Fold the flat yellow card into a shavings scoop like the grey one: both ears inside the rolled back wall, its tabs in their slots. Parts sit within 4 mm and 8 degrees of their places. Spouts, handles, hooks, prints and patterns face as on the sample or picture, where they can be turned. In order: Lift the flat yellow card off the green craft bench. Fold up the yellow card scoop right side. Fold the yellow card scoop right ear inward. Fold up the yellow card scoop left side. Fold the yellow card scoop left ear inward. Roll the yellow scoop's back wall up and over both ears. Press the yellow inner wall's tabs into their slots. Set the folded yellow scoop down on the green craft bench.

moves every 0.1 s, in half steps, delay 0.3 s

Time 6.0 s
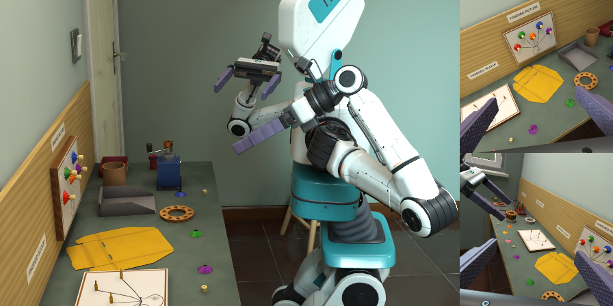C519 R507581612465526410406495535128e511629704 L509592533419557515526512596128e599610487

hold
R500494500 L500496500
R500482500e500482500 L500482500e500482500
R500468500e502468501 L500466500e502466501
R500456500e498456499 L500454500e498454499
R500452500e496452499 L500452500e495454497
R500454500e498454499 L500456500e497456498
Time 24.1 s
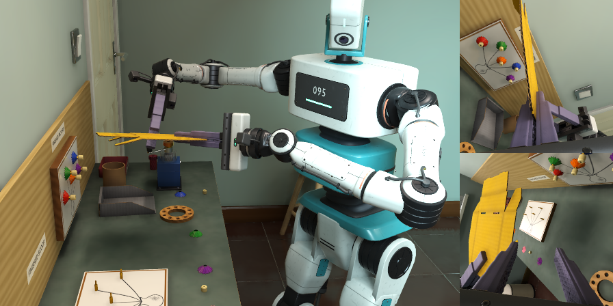C519 R451607580498550413477584549061e485587705 L469595553408507540504403524001e594605487

hold
R503514481 L501500498500502500500
R507526465 L503500497
R510512460 L503500495500502500500
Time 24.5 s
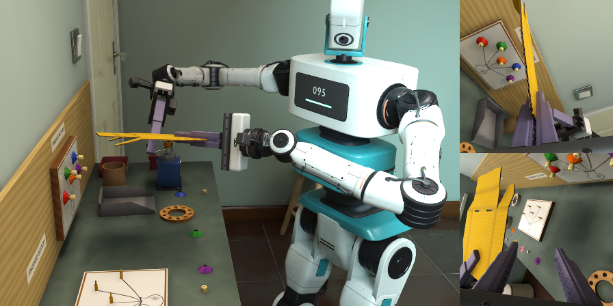C519 R451609580498549413477584548061e485588705 L469595553408507540503403524001e594605487

R512486466
R510462483
R506452498 L501500502498500499500
R501458502502498499500 L497504505488498495500
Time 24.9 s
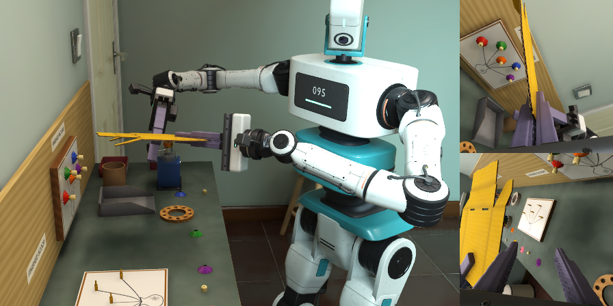C519 R453611572498550413477584549061e482590700 L470595552409507541504403524001e595603486

R497470497504498499500 L493512506479496491500
R497482488504498501500 L491514506474494488500
R499492482504498501500 L491516506472494487500e472462497
R502502475504498501500 L492518508470494487500e467458501
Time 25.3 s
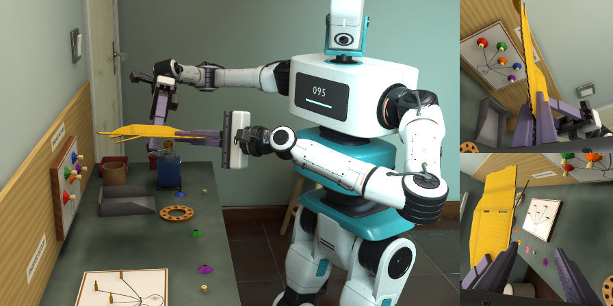C519 R454604572499551414476583550060e481588698 L470595553409510539502404529001e594602486

R501510473506498500500 L492516508470494487500e464458504
R501520473506496498500 L492514510472496487500
R501526473504498499500 L494512510474496488500
R502532475504498501500 L494510510478498489500
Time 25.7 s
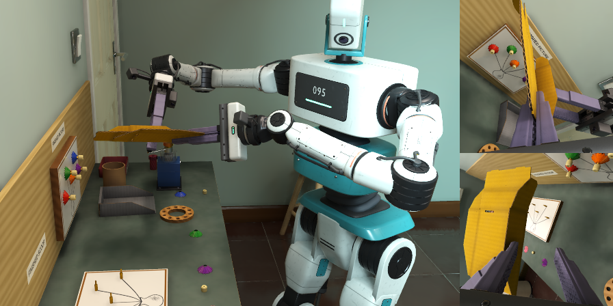C519 R454603567500555416475581553060e478588693 L468597554408524531493413548001e588595486

R504532478504498501500e493502481 L495506514483500492500
R506526482 L498500517491502496500
R507520488
hold
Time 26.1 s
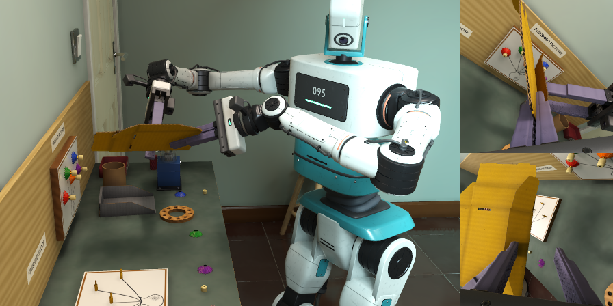C519 R453608562501558418474579556060e475589687 L466600554410537521483424562001e581588488

hold
hold
hold
hold
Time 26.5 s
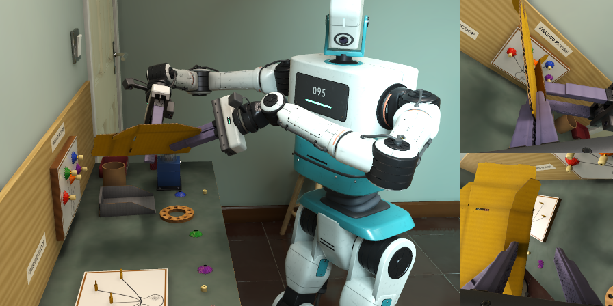C519 R453610561501557418474579555060e475589686 L466601554410540517480427565001e578586488

hold
hold
hold
hold
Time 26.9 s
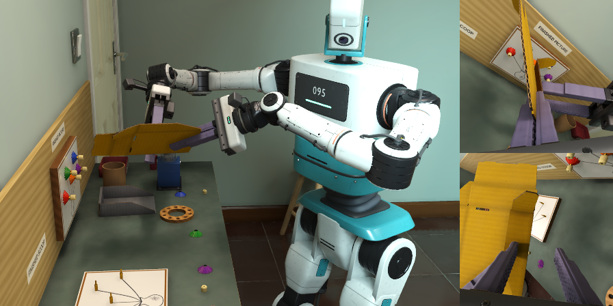C519 R453610561501558418474579555060e475589686 L466601554410540518480427565001e578586488

hold
hold
hold
hold
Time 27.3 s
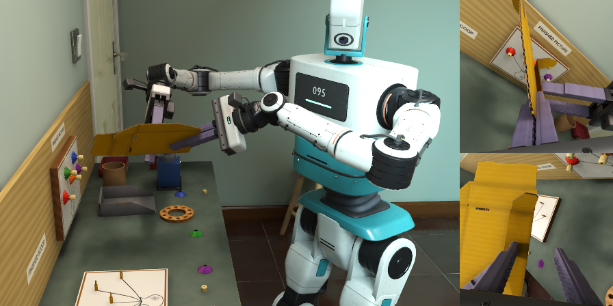C519 R453610561501558418474579555060e475589686 L466601554410540518480427565001e578586488

R506508498
R497494521
R489484544
R473504555
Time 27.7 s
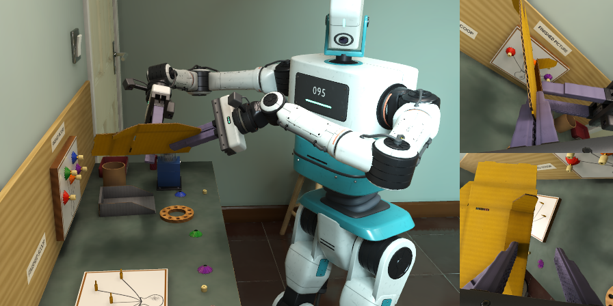C519 R453610561501558418474579555060e475589686 L466601554410540518480426565001e578586488

R459528548
R448534522 L499500498498502501500
R443528495 L498502499498500499500
R441524481502500499500 L498502501498500499500
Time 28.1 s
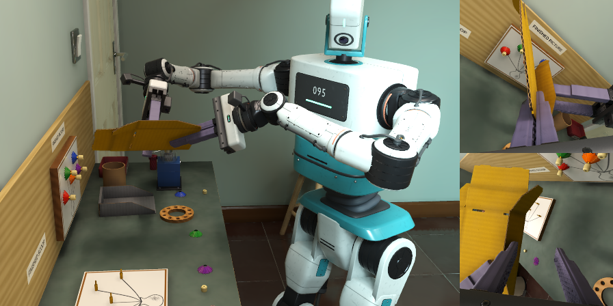C519 R449609570501558419474579556061e477588691 L466600556410538521483426565001e578586489

R440520477 L499502502496500499500
R437504465502500501500 L498500501495498497500
R440488452 L498500501493498498500
R465470447 L498502501493498498500
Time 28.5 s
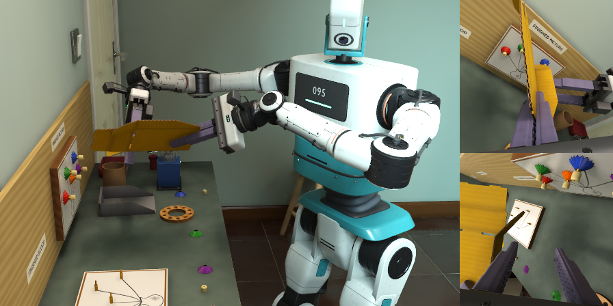C519 R437615569502559419474578556061e476591687 L466600556410539520483427566001e578586489

R497460451502502501500 L499502502493500498500
R531460467 L501502502493500496500
R554470486502500501500 L501504502493498496500
R562486506 L499504502493498498500
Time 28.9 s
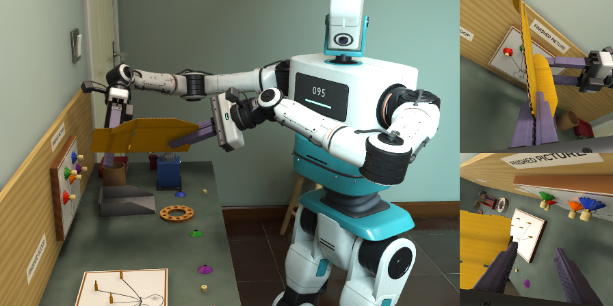C519 R428610558503560420473577557061e471589669 L465600556411542517480431570001e575584490

R561502519 L497504505495500497500
R552518525 L494504502497500497500
R527528530
R511524524
